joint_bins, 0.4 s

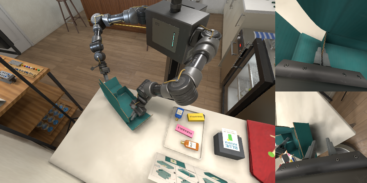R joints 81 53 -105 107 -33 -3 -35, 536 -227 63, 28 54 -79, -4 -82 -58, 32. L joints 92 20 -125 107 -48 -46 -14, 587 157 43, 62 -4 -78, -6 -100 0, 2. Torso joints 752. Base. Camera 754 509 852, -34 -49 -80, -75 65 -8

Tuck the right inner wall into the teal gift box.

131 107 127 133 131 114 149 93 128 128 128 127 128 128 128 1 128 128 128 128
